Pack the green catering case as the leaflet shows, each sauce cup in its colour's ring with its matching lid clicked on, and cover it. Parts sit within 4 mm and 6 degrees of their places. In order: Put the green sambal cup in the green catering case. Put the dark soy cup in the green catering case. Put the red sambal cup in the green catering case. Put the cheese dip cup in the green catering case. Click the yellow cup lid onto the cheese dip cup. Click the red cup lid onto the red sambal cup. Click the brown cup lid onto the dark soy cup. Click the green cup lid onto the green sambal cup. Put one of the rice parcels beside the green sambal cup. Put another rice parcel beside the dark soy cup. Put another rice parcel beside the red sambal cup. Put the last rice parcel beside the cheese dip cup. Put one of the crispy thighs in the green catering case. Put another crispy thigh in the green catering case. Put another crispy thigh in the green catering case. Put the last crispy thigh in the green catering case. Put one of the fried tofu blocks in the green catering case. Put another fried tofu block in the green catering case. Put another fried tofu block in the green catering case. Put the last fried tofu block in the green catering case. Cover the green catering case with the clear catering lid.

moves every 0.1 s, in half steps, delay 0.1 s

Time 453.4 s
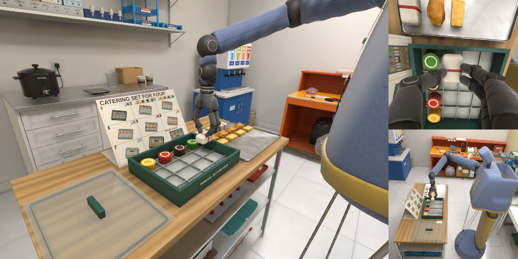C522 R515585458500600500575500434028t500474677i515525679m485526677e608456491

hold
hold
R499516497
R498538499
R500552500500502500500
R501552498
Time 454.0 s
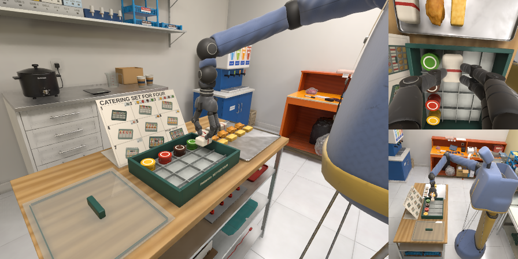C522 R514590458500600500576500435028t500474677i515525679m485526677e607459491

R501542498
R501526498
R499510496t500509497i500492497m500496499
Rt500501499i500499499m500501500
Rt500495500i500504499m500503501
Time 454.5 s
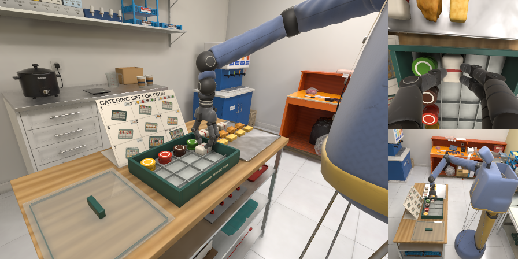C522 R515600459500600500575500434028t500474677i515525679m485526677e606466491

Rt500494500i500505499m500504501
Ri500505500
Ri500502500
hold
hold
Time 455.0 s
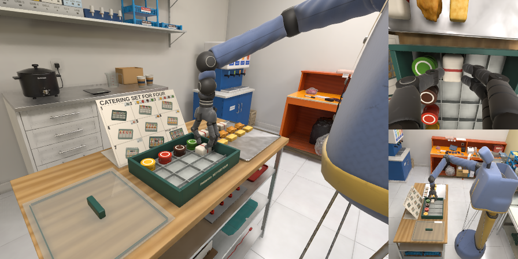C522 R514600459500600500575500434038t500469677i515529678m485530678e606466491

hold
R501492496
R501486496
R499472497e504484501
R501458503i500501500e508476502
R511452526e522470505
R521458553
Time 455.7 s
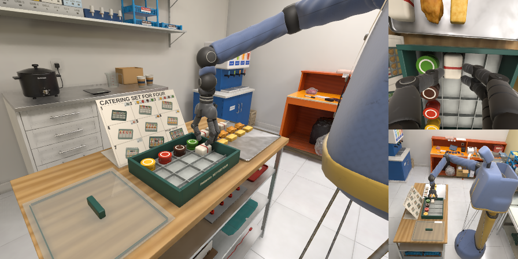C522 R515594460500600500575500434039t500469677i515530678m485530678e609460491

R530472578
R535492590
R536502595
R536502595e539496502
R536500595e535492500
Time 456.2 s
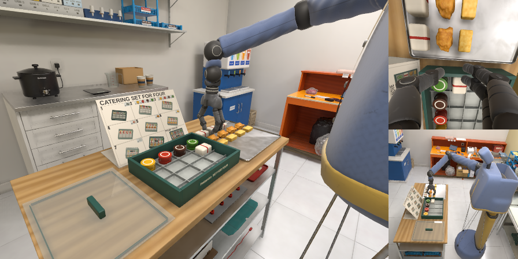C522 R523590481500600500575500434039t500469677i515530678m485530678e621458492

R536500595502502501500e531498501
R536502595e525502501
R536500595
R536502595
R536502595
